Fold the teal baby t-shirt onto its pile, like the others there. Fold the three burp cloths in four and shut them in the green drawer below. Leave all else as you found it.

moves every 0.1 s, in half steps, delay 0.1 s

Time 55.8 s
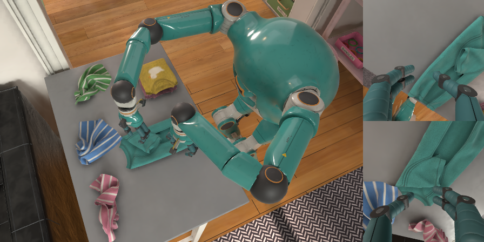C560 R461738372507599486590488459036t500473646i512526647m488526647e474687452 L502736356500600503409499541036t500527645i512474646m488474646e556671305

R475500516503468505500 L443502474506466502500
R476504514503466505500 L443502474506466502500
R479504511503466505500 L445504475506466502500
R481504508500466506500 L448504476504466501500
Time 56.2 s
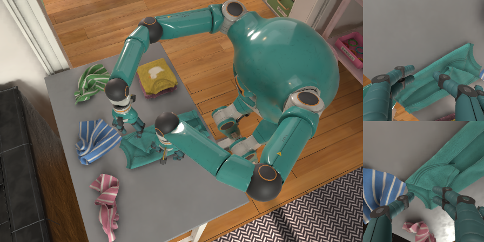C560 R456739375506599489598492483036t500473646i512526647m488526647e474687452 L490736351498600507402497517036t500527645i512474646m488474646e552673307

R484502504500468506500 L451504481504468501500
R487504503501470504500 L455504484504470501500
R490506499501474504500 L457506489502474501500
R492508498501478502500 L460508494500478500500
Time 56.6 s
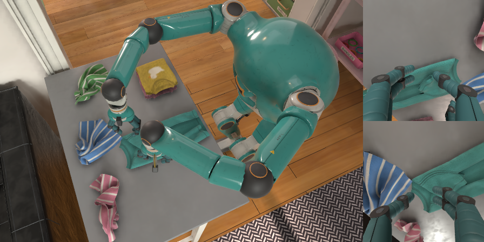C560 R452740376505599490600496506036t500473646i512526647m488526647e475687451 L480737346496599510400497494036t500527645i512474646m488474646e548675310

R494508498499478502500 L461510498500478500500
R494508498499478502500 L460514502501478498500
R494510498499480502500 L459516506501480498500
R494512498499480502500 L462518511501480498500
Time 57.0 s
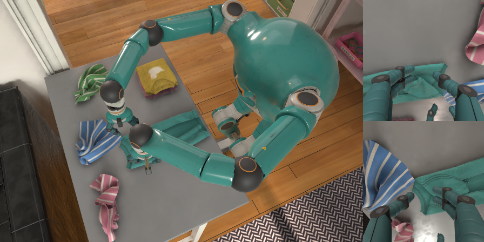C560 R451741376505599491597498522036t500473646i512526647m488526647e475689450 L471740346496599510403498478036t500527645i512474646m488474646e541677315

R494514498499480502500 L464520511500480500500
R496512499499480502500 L467518514500480500500
R498512499499482502500 L471516515500482500500
R500508500498488501500e498498501 L478512513500488500500
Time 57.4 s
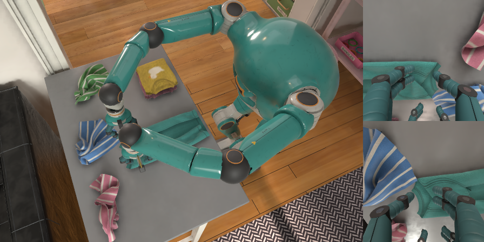C560 R450744375504599491593499537036t500473646i512526647m488526647e475690449 L464744349496599510407500464036t500527645i512474646m488474646e536680321

R500506500498492501500 L488508507500492500500
L495504503
hold
hold
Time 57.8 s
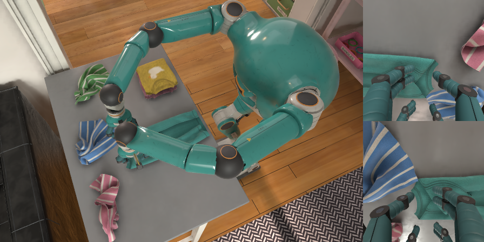C560 R450745375504599490591500541036t500473646i512526647m488526647e475690450 L461745350496599510409500459036t500527645i512474646m488474646e534681323

hold
R501504498502500499500 L500504500
R501508496 L499508498501500498500
R504512493501500496500 L499514498503500497500
R504518493502500494500 L501518498503500495500
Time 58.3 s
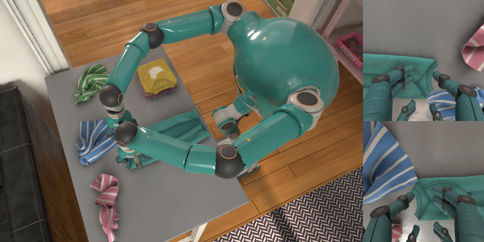C560 R450746375505599491591499541036t500473646i512526647m488526647e476691448 L461746350496599510409501459036t500527645i512474646m488474646e534682323

R504520493502500494500 L501520498502500494500
R502520494503500497500 L501520498502500494500
R501520496503500497500 L501520498
R501522498 L501520498501500498500
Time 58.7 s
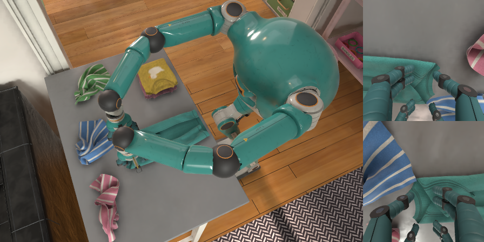C560 R451751373509599493591495541036t500473646i512526647m488526647e477693445 L461751350500599512409505459036t500527645i512474646m488474646e532685325

R500520500 L499520498501500498500
R500518500 L498518499
R500514500 L499512502
R500510500 L500508500
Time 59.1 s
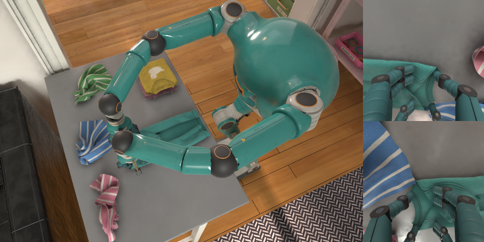C560 R451755373509599493591494541036t500473646i512526647m488526647e477695444 L461755349501599512409506459036t500527645i512474646m488474646e532687326

R500504500
L500504500
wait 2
R502504501t500505500i500495500m500495500 L504504501t500495500i500505500m500505500
R506506502 L506504502
